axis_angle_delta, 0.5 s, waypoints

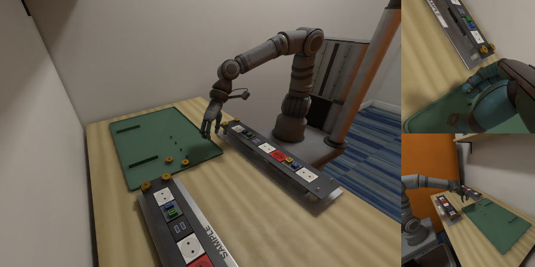R 502 2 97, -1 0 -100, 94 34 0, 34, tips 13 16 104, 18 63 105, 4 63 105. Base. Camera 795 451 453, -40 -73 -55, -87 50 -3

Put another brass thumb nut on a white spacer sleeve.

position: 14.3 -4.0 -1.6; rotation: -0.04 0.01 -1.00 12.6; gripper: 3.6; thumb: 0.0 -0.1 0.0; index: 0.0 0.0 0.0; middle: 0.0 0.1 0.0
base: 0.0 0.0 0.0
